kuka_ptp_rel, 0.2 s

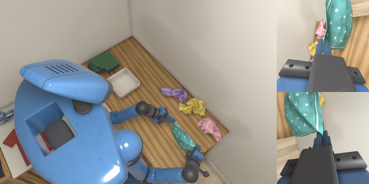R joints 49 3 137 59 -109 -115, 428 -345 1110, 72 41 -57, 61 2 79, 6. L joints -45 6 130 -2 -83 -58, 437 -135 1093, 59 -55 -60, -72 -2 -69, 2. Torso joints 713. Base. Camera -26 -515 2378, 28 44 -85, 80 -60 -5

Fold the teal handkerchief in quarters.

R: PTP_REL {A1 1.65, A2 -0.65, A3 -0.27, A4 -1.75, A5 -0.45, A6 -0.08}
R: GRIP(0.5)
L: PTP_REL {A1 -5.24, A2 1.04, A3 -0.50, A4 -8.93, A5 -2.06, A6 1.03}
L: GRIP(0.5)
